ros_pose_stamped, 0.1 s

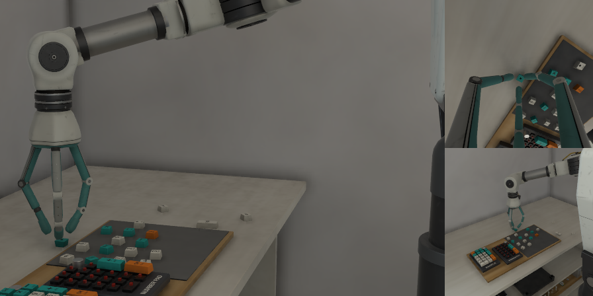R 636 -171 31, 0 1 -100, -100 7 0, 28, tips 0 -20 199, 18 10 200, -18 10 200. Base. Camera 138 891 399, 20 -96 -20, -98 -20 1
pose: {position: {x: 0.6362, y: -0.1709, z: 0.0309}, orientation: {x: -0.680, y: 0.733, z: 0.003, w: 0.001}}
gripper: {position: 0.0279}
thumb: {thumb_x: 0.0000, thumb_y: -0.0201, thumb_z: 0.1995}
index: {index_x: 0.0176, index_y: 0.0101, index_z: 0.1996}
middle: {middle_x: -0.0179, middle_y: 0.0104, middle_z: 0.1996}
base: {forward: 0.0000, left: 0.0000, turn_left: 0.000}

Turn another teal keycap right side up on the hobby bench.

pose: {position: {x: 0.6363, y: -0.1718, z: 0.0269}, orientation: {x: -0.680, y: 0.733, z: 0.000, w: 0.002}}
gripper: {position: 0.0282}
thumb: {thumb_x: 0.0000, thumb_y: -0.0197, thumb_z: 0.1992}
index: {index_x: 0.0171, index_y: 0.0096, index_z: 0.1995}
middle: {middle_x: -0.0177, middle_y: 0.0101, middle_z: 0.1996}
base: {forward: 0.0000, left: 0.0001, turn_left: 0.000}
